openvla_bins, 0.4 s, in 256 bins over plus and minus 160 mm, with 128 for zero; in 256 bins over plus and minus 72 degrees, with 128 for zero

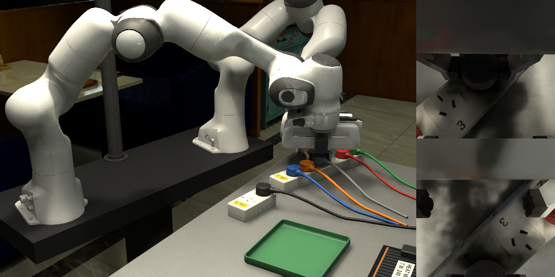R 299 49 1409, 5 85 53, 99 2 -14, 36. L 303 33 1477, -8 94 -34, -99 -4 13, 80. Camera 588, -2 -94 -34

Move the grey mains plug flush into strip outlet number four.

127 139 132 128 128 128 84 128 128 128 128 128 128 255
